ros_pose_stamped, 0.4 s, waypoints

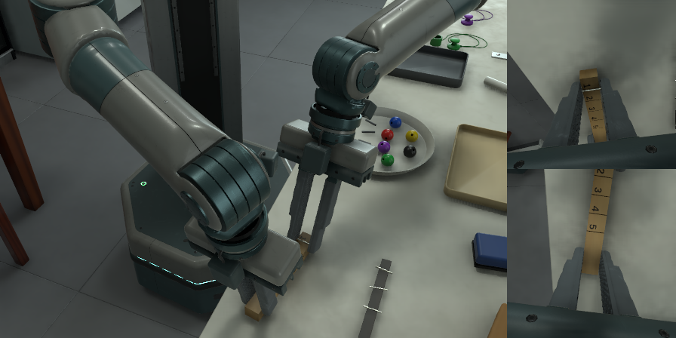R 775 -79 23, -14 17 -97, 76 65 0, 21. L 694 16 26, 23 -26 -94, 76 65 0, 24. Camera 1182 -196 619, -73 20 -65, 28 96 -1
right_pose: {position: {x: 0.7755, y: -0.0787, z: 0.0228}, orientation: {x: -0.414, y: -0.903, z: -0.048, w: 0.101}}
right_gripper: {position: 0.0212}
left_pose: {position: {x: 0.6942, y: 0.0165, z: 0.0256}, orientation: {x: 0.410, y: 0.895, z: -0.072, w: 0.159}}
left_gripper: {position: 0.0244}

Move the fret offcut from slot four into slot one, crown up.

right_pose: {position: {x: 0.7752, y: -0.0792, z: 0.0214}, orientation: {x: -0.414, y: -0.903, z: -0.047, w: 0.102}}
right_gripper: {position: 0.0117}
left_pose: {position: {x: 0.6922, y: 0.0178, z: 0.0241}, orientation: {x: 0.410, y: 0.895, z: -0.072, w: 0.159}}
left_gripper: {position: 0.0182}
